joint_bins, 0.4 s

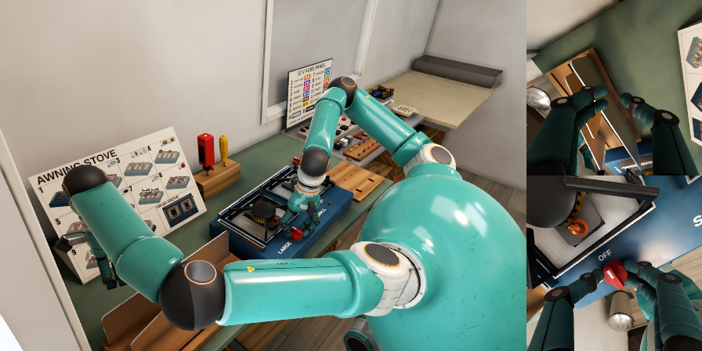R joints 141 42 -91 124 -78 71 55, 347 23 84, 8 4 -100, -58 -81 -8, 27, tips 0 -22 145, 12 21 146, -12 22 146. L joints 122 86 -84 72 -75 99 -21, 560 444 152, -6 -2 -100, 82 -57 -4, 16, tips 0 17 145, 12 -16 146, -12 -16 147. Torso joints 346. Base. Camera 47 699 752, 44 -71 -55, -83 -56 5

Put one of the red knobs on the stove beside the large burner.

128 128 128 128 128 128 128 70 128 118 131 128 137 130 128 138 130 128 128 128 128 128 128 128 33 128 128 128 128 128 128 128 128 128 128 128 128 128
